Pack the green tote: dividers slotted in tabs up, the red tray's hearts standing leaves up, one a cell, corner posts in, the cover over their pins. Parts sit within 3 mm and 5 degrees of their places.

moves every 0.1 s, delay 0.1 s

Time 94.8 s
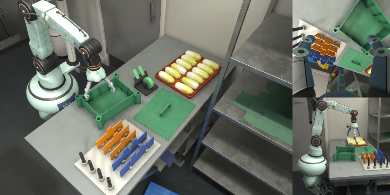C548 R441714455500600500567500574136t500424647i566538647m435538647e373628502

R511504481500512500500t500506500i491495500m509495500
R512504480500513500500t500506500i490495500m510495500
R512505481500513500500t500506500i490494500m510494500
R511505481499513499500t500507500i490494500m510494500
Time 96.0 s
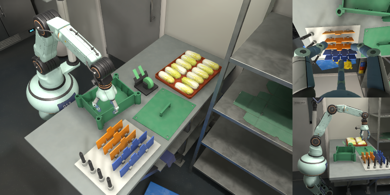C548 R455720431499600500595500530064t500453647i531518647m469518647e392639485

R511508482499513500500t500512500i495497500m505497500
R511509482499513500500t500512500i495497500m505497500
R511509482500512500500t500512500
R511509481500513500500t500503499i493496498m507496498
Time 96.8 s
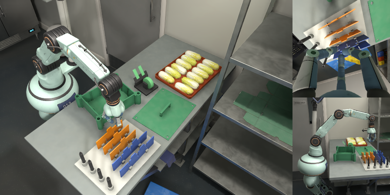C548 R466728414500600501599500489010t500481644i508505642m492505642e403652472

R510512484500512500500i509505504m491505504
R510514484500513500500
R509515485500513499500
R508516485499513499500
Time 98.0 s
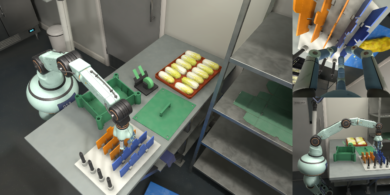C548 R475749398500600500578500438026t500479647i518510646m482510646e413675459

R501508499
R500504500
hold
hold
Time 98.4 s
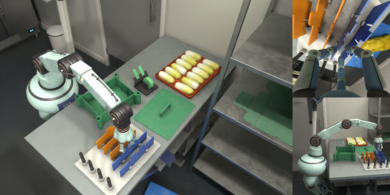C548 R475753398500600500576500435026t500479647i518510646m482510646e414677458

hold
hold
R501503499
R501507499
R502513498
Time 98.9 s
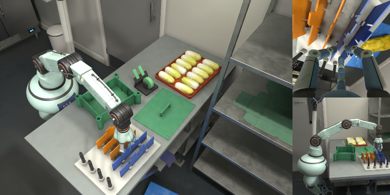C548 R475754398500600500576500435026t500479647i518510646m482510646e414677458

R502516498
R501518499
R500516500t500506500i496498500m504498500
R500510500
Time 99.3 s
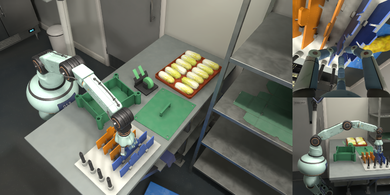C548 R476761397500600500576500435025t500479647i518510646m482510646e415680457

R500505500t500506500i496498500m504498500
Rt500506500i496498500m504498500
Rt500506500i496498500m504498500
Rt500506500i496497500m504497500
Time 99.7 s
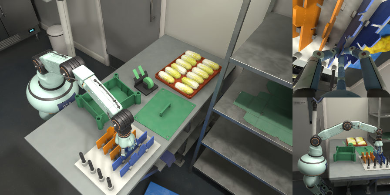C548 R476763397500600500576500435013t500487647i513508647m487508647e415681457

Ri496497500m504497500
Rt500500499i500499500m505497500
Ri500500499m506496499
R500500500m506496499
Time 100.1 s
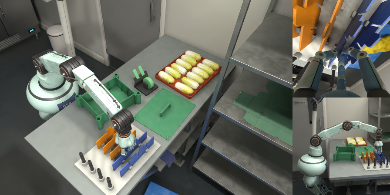C548 R476763397500600500576500435009t500488648i511507647m490506648e415681457

R500495500t500507497i493496496m507495495
R500488500t500518490i480488487m520488485
R500477500t500527483i470482476m530482473
R500468500t500529480i470482473m531480469
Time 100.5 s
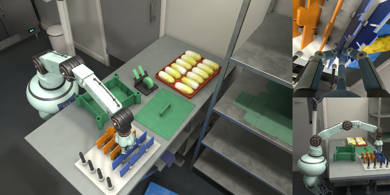C548 R476760397500600500576500435001t500490646i507505645m495505646e415680457

R500462500m530480470
R499462501i471482473m529480471
R499462503
R497463507
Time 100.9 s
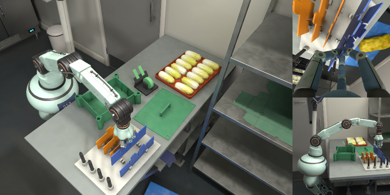C548 R476744397500600499576500435000t500491646i506505644m495505645e414676458

R492469517
R487475528500501501500
R483482537500502501500
R480487543500502500500
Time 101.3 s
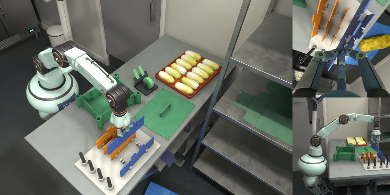C548 R472732406499600499575500434000t500491646i506505644m495505645e410665464

R479491546500502500500
R479493546500502501500
R479495547
R479496546500501501500
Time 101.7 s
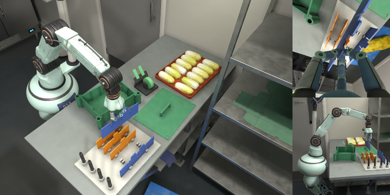C548 R463728426499600498573499432000t500491646i506505644m495505645e399646479

R478496546500502501500
R478496548500502501500
R479497547500502500500
R479498546500502500500
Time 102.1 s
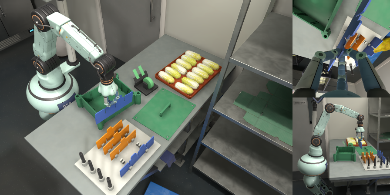C548 R453726446499600497572499430000t500491646i506505644m495505645e388635492

R479499547501502501500
R479499547501502501500
R479500546500502501500m528479472
R479501546
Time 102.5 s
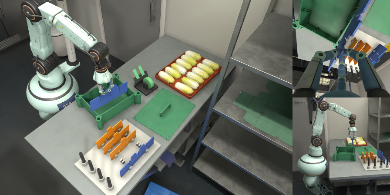C548 R444726466498600496570498428000t500491646i506505644m495505645e375629503

R479502546501502501500
R480504544501502501500
R482508540
R485513535500501500500
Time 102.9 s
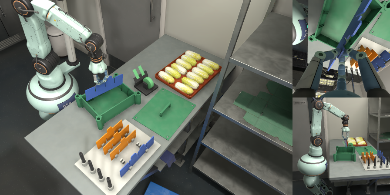C548 R435728486497600495568499427000t500491646i506505644m495505645e363626509

R490517523
R495519513501501501500
R498515505
R500508501
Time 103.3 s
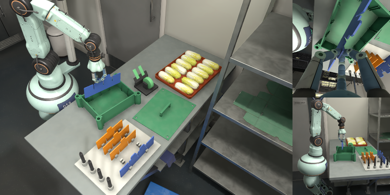C548 R431735495496600495567499426000t500491646i506505644m495505645e361625509

hold
hold
R500500500
hold
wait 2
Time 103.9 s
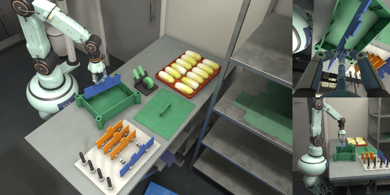C548 R431736495496600496567499426000t500491646i506505644m495505645e362626509

R499503500503500497500
R498506499505501496500
R498508499505501496500t500528480m527479473
R499509500504501496500
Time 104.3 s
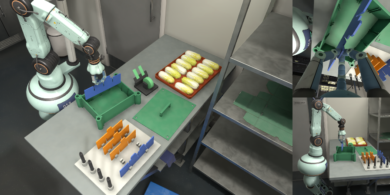C548 R431738495499600499566500425000t500491646i506505644m495505645e361626509

R499509500
R500507500
R501505501
R502504502501500500500
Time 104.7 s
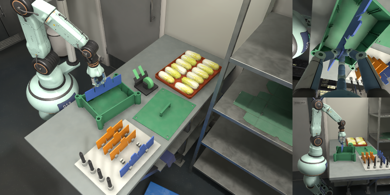C548 R431742495503600503566500425000t500491646i506505644m495505645e362626509

R501504501501500499500
R499505499501500498500
R498505498502500497500
R498505498502500497500
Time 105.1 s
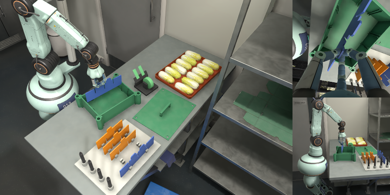C548 R431744495504600505566500425000t500491646i506505644m495505645e363626509

R498507498
R498507499501500500500
R499504499
R500502499
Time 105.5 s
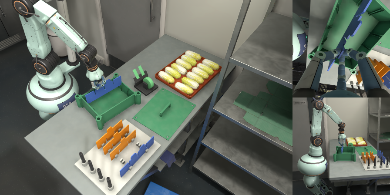C548 R430747494506600507566501425000t500491646i506505644m495505645e364626509

hold
hold
hold
R500501500500500499500
R499504500
